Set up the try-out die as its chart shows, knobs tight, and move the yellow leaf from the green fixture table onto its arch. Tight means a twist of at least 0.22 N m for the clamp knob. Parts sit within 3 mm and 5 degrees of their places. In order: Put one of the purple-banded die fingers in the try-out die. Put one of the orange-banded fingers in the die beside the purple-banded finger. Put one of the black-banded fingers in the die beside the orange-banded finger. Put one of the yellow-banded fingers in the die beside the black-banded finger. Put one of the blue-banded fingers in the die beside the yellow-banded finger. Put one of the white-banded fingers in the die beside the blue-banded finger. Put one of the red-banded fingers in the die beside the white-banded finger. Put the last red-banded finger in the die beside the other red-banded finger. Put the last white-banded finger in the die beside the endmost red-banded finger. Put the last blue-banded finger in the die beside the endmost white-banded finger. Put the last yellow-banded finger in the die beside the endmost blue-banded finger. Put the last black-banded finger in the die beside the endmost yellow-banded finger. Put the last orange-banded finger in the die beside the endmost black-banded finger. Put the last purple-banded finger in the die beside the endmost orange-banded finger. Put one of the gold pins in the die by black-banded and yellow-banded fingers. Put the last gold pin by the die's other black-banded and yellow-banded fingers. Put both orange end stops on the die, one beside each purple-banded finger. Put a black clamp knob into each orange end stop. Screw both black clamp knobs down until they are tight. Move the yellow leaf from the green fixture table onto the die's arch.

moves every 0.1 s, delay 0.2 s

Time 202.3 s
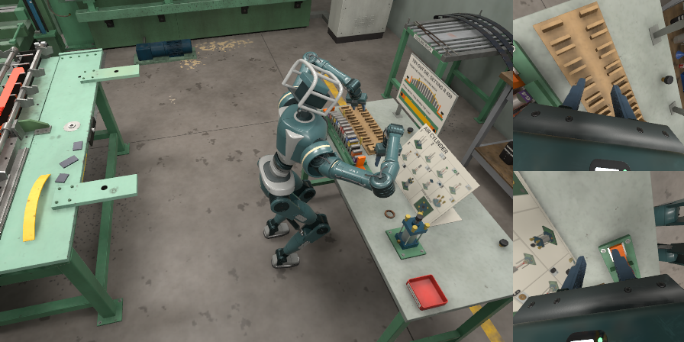C547 R650803540500600502400500496048e621759472 L651814666540589523583475451048e573757706

R519494469499505500500 L534507491509515493500e519500490
R519494469499505500500 L533507490508515492500e517501491
R519494468499506500500 L533507490508515492500e516502492
R519495469500506500500 L533507490508515493500
R519495469500505500500 L533507490508515493500
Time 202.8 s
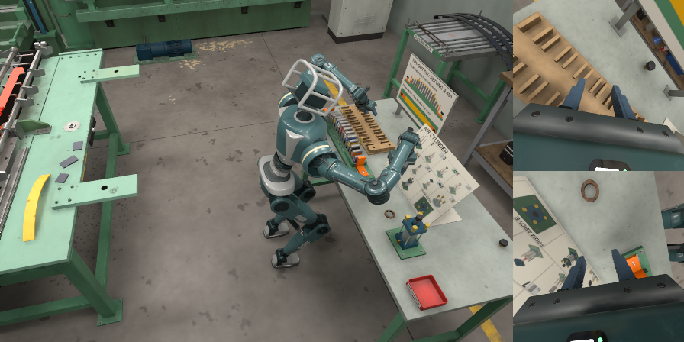C547 R661800523500600501400500507048e616762466 L669818661558578522562475426048e584758701

R519494469499505499500 L533507490508515493500
R519494469499506500500 L533507490508515493500
R519494469499506500500 L532506490508515493500e514506491
R519494469499505500500 L532507490508515492500e514506490
R519494470499505500500 L533507490508516492500
